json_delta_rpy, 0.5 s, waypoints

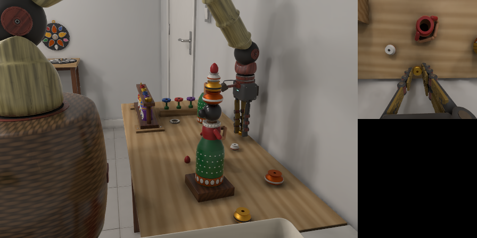R 681 254 39, 3 0 -100, -5 100 0, 26. Camera 238 -721 450, 19 92 -34, 98 -20 1

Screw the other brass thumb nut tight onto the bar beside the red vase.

{"arm": {"position": {"x": -71.6, "y": 81.8, "z": 44.7}, "rotation": {"roll": 0.1, "pitch": 0.2, "yaw": 27.4}, "grip": 0.13}}
